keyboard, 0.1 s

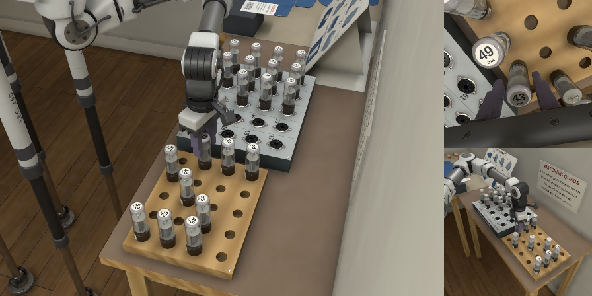R -49 776 817, 0 100 -1, -58 0 -82, 42. Base. Camera 861, -1 69 72, 100 1 0

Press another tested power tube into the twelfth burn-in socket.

> f2 x21
